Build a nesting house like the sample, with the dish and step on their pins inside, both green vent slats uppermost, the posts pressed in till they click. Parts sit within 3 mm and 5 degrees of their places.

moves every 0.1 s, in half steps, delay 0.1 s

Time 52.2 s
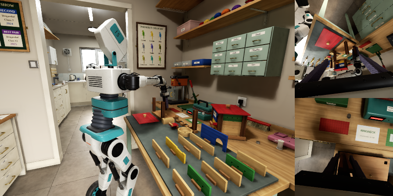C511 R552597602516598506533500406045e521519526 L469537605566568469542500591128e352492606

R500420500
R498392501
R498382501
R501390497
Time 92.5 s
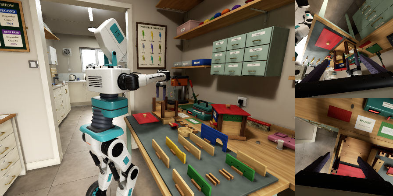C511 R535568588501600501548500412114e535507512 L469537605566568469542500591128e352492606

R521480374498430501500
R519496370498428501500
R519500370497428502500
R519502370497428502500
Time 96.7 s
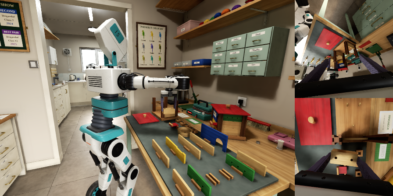C511 R545580524500600500599500517100e552515450 L469537605566568469542500591128e352492606

R499400510
R496414528500498500500
R492438558500496500500
R489464592500492500500
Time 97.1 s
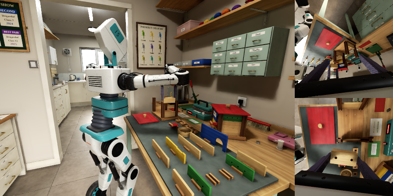C511 R545558527500600500598500517100e552509455 L469537605566568469542500591128e352492606

R487492617500490500500e494478615
R485514625499490498500
R485542620502490499500
R487572608503492498500
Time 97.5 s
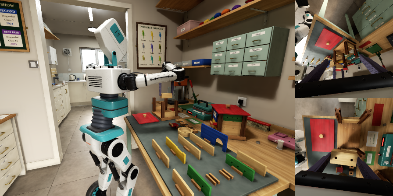C511 R542554550499600498597501524100e551504478 L469537605566568469542500591128e352492606

R492590600503492498500
R492596597502492499500
R491600591502492499500
R493606578503494498500
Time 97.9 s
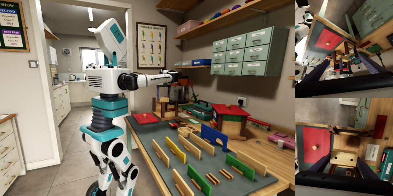C511 R539571572499600498596501530100e544511499 L469537605566568469542500591128e352492606

R496598556503496498500
R498574529
R501544509
R503520501
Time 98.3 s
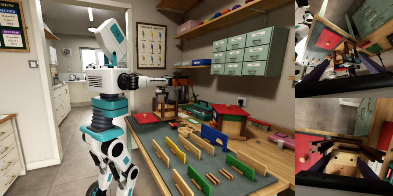C511 R537591585500600499595501533100e537520510 L469537605566568469542500591128e352492606

R502506499
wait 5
R500500500
R500502500
R500506500
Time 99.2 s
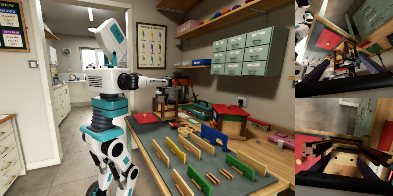C511 R538594585500600500595500533100e537521510 L469537605566568469542500591128e352492606

R500510500
R500510500
R500510500
R498510501
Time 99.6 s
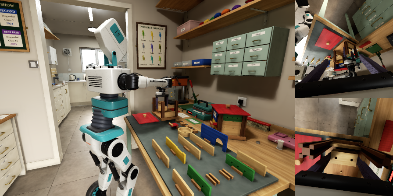C511 R538595585500600500595500533100e537522510 L469537605566568469542500591128e352492606

R498512501
R500512500
R500512500
R500510500
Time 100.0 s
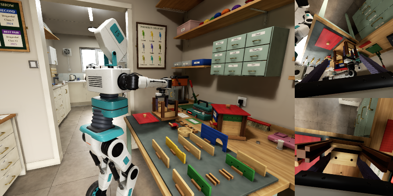C511 R538598585500600499595500533100e537524511 L469537605566568469542500591128e352492606

R500508500
R500504500
R500502500
hold
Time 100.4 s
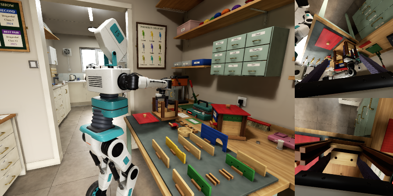C511 R538600585500600500595500533100e537524511 L469537605566568469542500591128e352492606

hold
R500502500500498500520
hold
R500502500500500500500
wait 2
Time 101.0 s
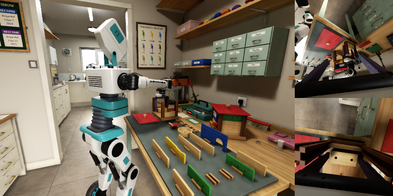C511 R538600585500600500594500533120e537525510 L469537605566568469542500591128e352492606

hold
R499488498
R501470497
R505444485500504500500
R510416462500512500500
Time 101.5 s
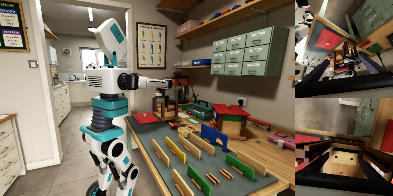C511 R538597585500600500594500533120e537523510 L469537605566568469542500591128e352492606

R518402436500518500500
R522404420498520501500
R523410412498522501500
R523412410498524501500
